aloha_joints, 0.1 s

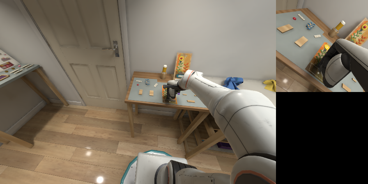R joints 7 -14 127 4 37 -31, 533 -10 22, 0 -1 -100, 100 9 0, 0, tips 29 63 114, 24 68 177, 8 62 106, -14 57 94, -32 55 85. Torso joints 247. Base. Camera 23 166 536, 72 9 -69, 12 -99 0
[0.124, -0.243, 2.216, 0.077, 0.638, -0.547, 0.00, 0.029, 0.063, 0.114, 0.024, 0.068, 0.177, 0.008, 0.062, 0.106, -0.014, 0.057, 0.094, -0.032, 0.055, 0.085, 0.247, 0.000, 0.000, 0.000]

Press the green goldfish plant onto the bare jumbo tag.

[0.106, -0.247, 2.220, 0.058, 0.635, -0.515, 0.00, 0.029, 0.063, 0.114, 0.024, 0.066, 0.176, 0.008, 0.062, 0.106, -0.014, 0.057, 0.094, -0.032, 0.055, 0.085, 0.247, 0.000, 0.000, 0.000]
